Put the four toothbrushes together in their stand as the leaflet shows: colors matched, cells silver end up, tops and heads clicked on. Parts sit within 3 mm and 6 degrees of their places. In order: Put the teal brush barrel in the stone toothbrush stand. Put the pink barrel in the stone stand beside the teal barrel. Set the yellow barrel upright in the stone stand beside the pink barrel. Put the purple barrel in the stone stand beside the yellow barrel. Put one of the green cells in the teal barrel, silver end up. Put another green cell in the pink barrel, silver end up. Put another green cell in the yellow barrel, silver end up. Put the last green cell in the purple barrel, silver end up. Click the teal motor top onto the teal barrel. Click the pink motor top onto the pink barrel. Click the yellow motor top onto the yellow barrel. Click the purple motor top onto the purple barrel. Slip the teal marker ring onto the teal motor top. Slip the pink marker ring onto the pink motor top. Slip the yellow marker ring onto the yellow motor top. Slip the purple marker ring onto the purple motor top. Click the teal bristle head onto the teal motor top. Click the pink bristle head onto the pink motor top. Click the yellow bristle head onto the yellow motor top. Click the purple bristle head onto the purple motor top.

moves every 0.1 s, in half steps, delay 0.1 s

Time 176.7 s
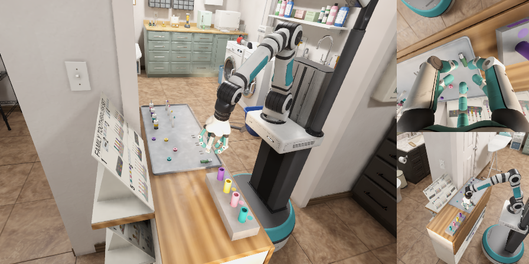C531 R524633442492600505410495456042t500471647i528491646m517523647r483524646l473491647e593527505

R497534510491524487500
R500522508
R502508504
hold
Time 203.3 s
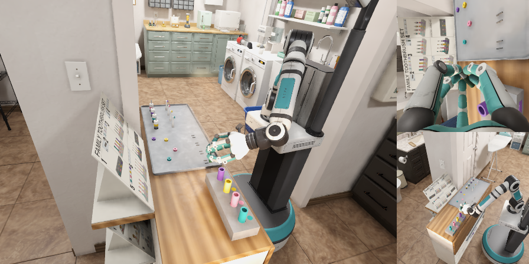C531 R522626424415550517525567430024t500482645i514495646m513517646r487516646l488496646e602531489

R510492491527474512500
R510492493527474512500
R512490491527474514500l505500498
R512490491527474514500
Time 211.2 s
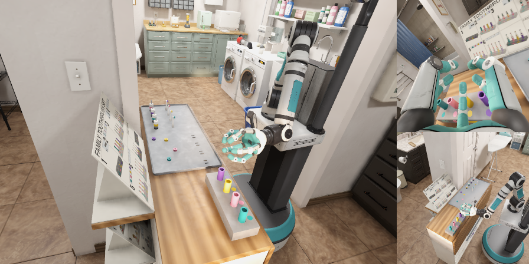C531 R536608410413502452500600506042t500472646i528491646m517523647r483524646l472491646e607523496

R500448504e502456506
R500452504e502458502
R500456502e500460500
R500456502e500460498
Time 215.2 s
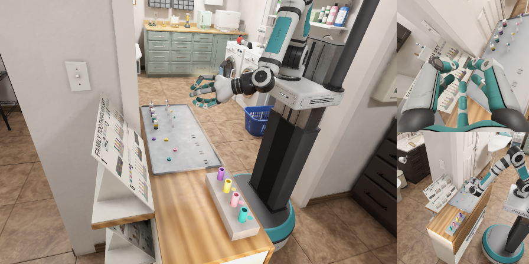C531 R502581453416543533537590477038t500473647i526492647m516522647r484522647l475492646e590475487

R454532563475550481500
R454532561471550484500
R454532561471550486500
R456530561469550486500
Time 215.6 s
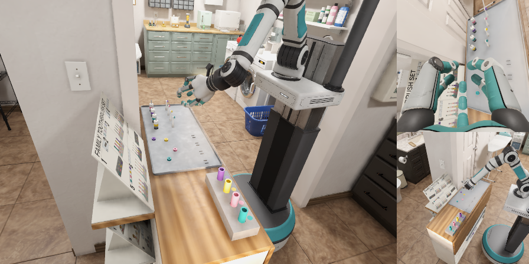C531 R492590467441562551534577446038t500473647i526492647m516522647r484522647l475492646e579479488

R456530561467548486500
R454532565467548488500
R452534565467548490500
R452534567465546492500
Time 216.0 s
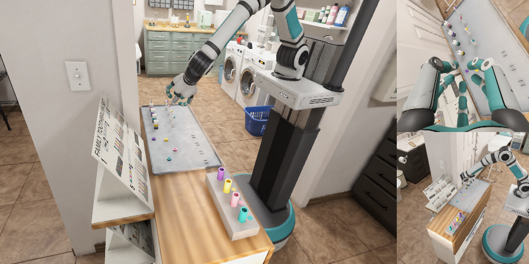C531 R481599481472581551512556418038t500473647i526492647m516522647r484522647l475492646e564486495

R452534569466546494500
R450536573466546494500
R448540573464546496500
R447542577464546498500
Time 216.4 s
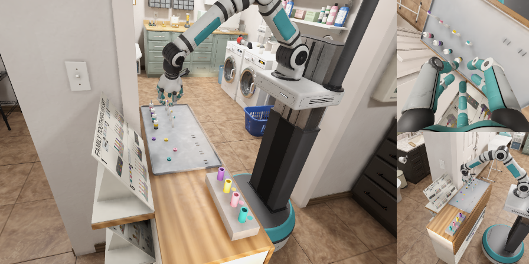C531 R471606494490593537487535407038t500473647i526492647m516522647r484522647l475492646e555490503

R445544583466546500500
R443546586468544504500
R447548581470540506500
R458554565478530503500
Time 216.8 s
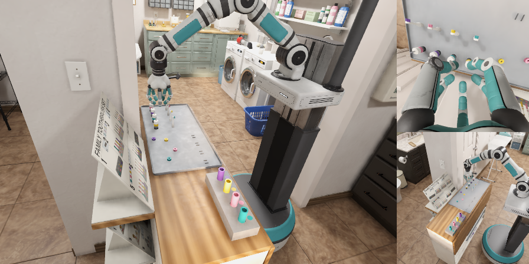C531 R458617510500599513454511412038t500473647i526492647m516522647r484522647l475492646e543500516

R471556544484520501500
R487540521492512500500
R498520506498504502500
hold
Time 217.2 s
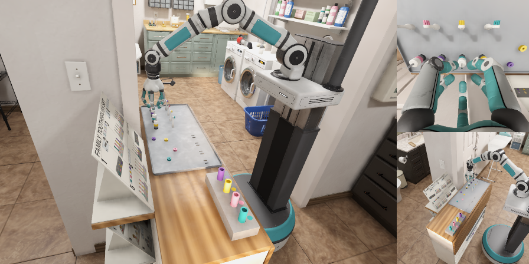C531 R451628520501600500439501420038t500473647i526492647m516522647r484522647l475492646e536510524

hold
hold
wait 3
R502498500
R504498498
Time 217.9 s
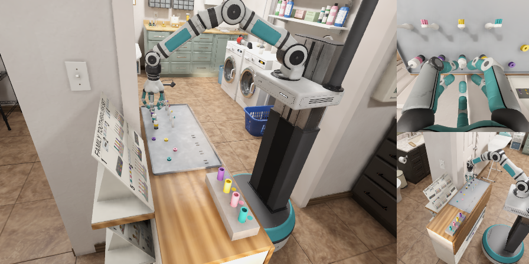C531 R451629520500600500439500420038t500473647i526492647m516522647r484522647l475492646e536510524

hold
R502498500
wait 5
R502502502
R502508502
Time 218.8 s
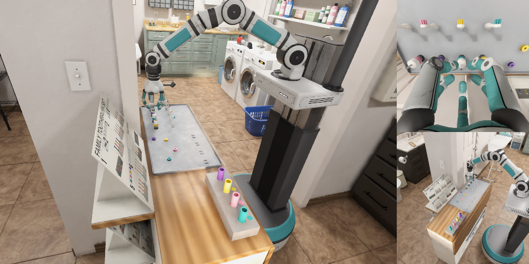C531 R451629520500600500439500420038t500473647i526492647m516522647r484522647l475492646e536510524

R500526504
R500542504
R502552504
R502548502
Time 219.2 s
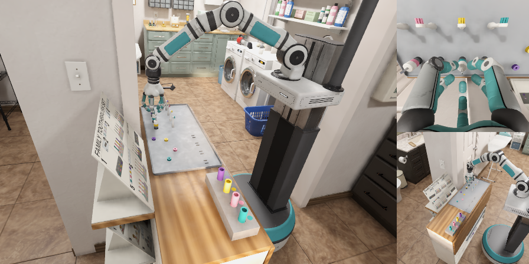C531 R451637520500600500439500420038t500473647i526492647m516522647r484522647l475492646e534516524

R502532502
R502512500
R502502500
hold
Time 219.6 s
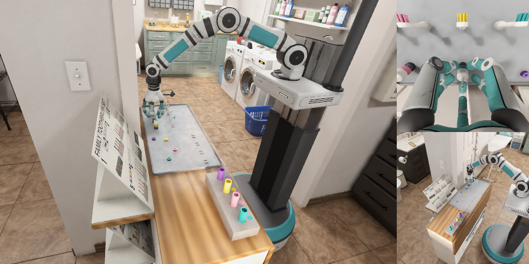C531 R451643520500600500439500420038t500473647i526492647m516522647r484522647l475492646e533519524

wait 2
Rt500504500i496501500m498497500r502497500l503501500
Rt500506500i495501500m497496500r503496500l504501500
Ri495501500m497496500r503496500l505501500
Rt500506500i495502500m497496500r503496500l505501500
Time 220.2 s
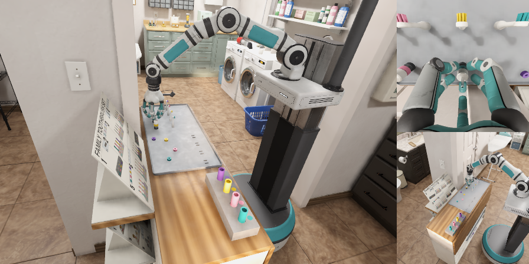C531 R451643520500600500439500420031t500477647i523493647m514519647r486520647l477493647e533519524

Rt500506500i495502500m497496500r503496500l505502500
Rt500506500i495502500m497496500r503496500l505502500
Rt500506500i494502500m496496500r503496500l505502500
Rt500501500i494502500m499499500r501499500l505502500
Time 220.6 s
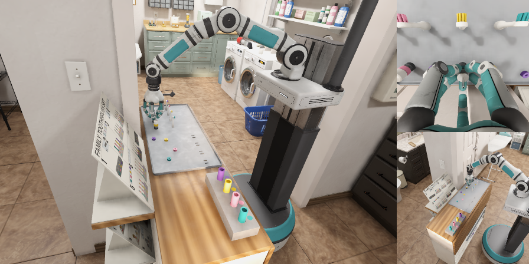C531 R451643520500600500439500420022t500483648i518494647m512516647r488516647l482494647e533519524

Rt500506497i493502497m495494496r505493496l507502497
Rt500516490i480506487m487482486r513482486l520506487
Rt500525483i469510475m480473475r520472475l531510475
Rt500527481i467511471m479470472r522470472l534511472
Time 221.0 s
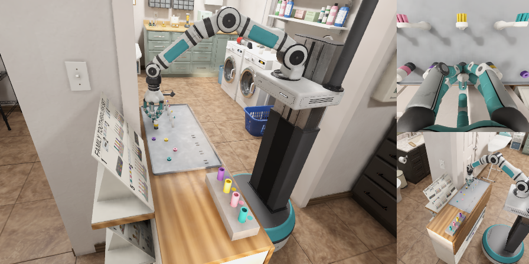C531 R451643520500600500439500420019t500484647i516495647m511515647r489515647l484495647e533519524

R502494500t500526482i467510472m479471473l533511473
R502488500t500525483i468510473
R504470498
R506442496
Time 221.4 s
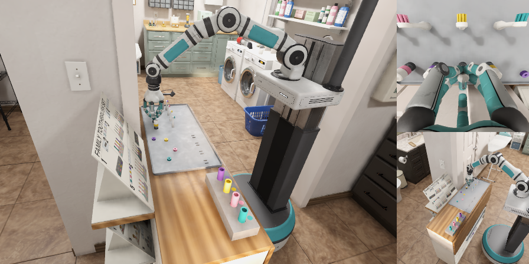C531 R451642520500600500439500420017t500485646i515496646m510514646r489515646l484495646e533518524

R515424479
R529422454
R540432433
R547448419
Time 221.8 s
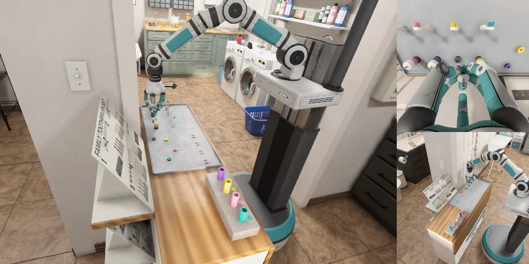C531 R454628515500600500439500420017t500485646i515496646m510514646r489515646l484495646e538507522

R553466413
R555476409
R555484409
R555490409
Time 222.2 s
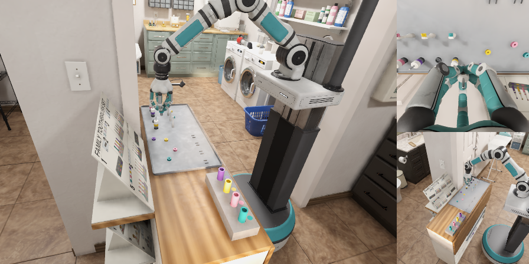C531 R465619496499600500439500420017t500485646i515496646m510514646r489515646l484495646e546496513

R557494408
R557494408
R557494408
R555494409
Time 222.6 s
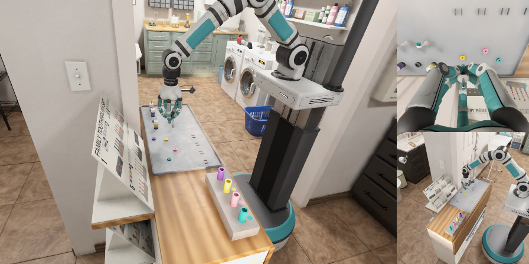C531 R478618476500600501439500420017t500485646i515496646m510514646r489515646l484495646e553492504

R555494409
R555494409
R555494409
R555494411
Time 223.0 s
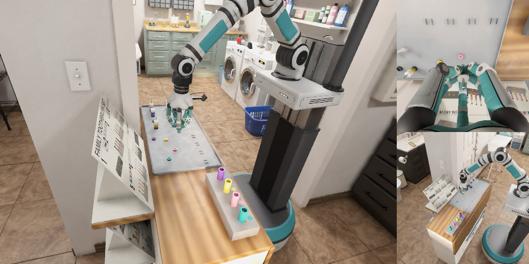C531 R492617452500600501439500420017t500485646i515496646m510514646r489515646l484495646e561490492

R555494411
R555494409
R555494409498502498500
R555496411
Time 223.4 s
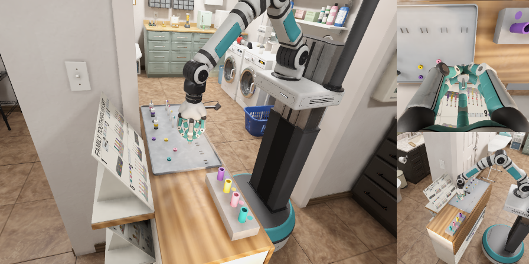C531 R503616434500600501439500420017t500485646i515496646m510514646r489515646l484495646e565491485

R555496411
R557494408m478472474r522472473
R557492408
R555494411
